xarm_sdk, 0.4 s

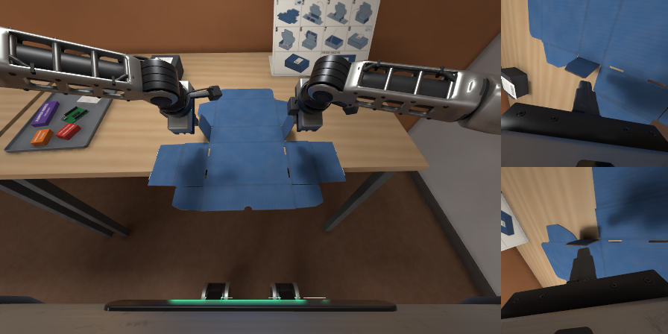R 534 -132 111, 50 1 -86, -86 -3 -50, 0. L 527 160 108, 51 1 -86, -86 -1 -51, 0. Base. Head 0 55. Camera 112 0 478, 57 0 -82, 0 -100 0
right.set_servo_cartesian([534.2, -132.1, 110.5, -149.9, -0.1, -88.2])
right.set_gripper_position(0)
left.set_servo_cartesian([527.4, 159.6, 108.5, -149.6, 0.0, -89.0])
left.set_gripper_position(0)
base.move(0.0, 0.0, 0.0)
head.move(0.0, 54.9)

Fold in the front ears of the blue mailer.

right.set_servo_cartesian([475.8, -191.9, 95.6, -127.0, 0.7, -86.2])
right.set_gripper_position(162)
left.set_servo_cartesian([466.2, 215.5, 93.4, -126.9, -0.8, -91.2])
left.set_gripper_position(162)
head.move(0.1, 54.9)
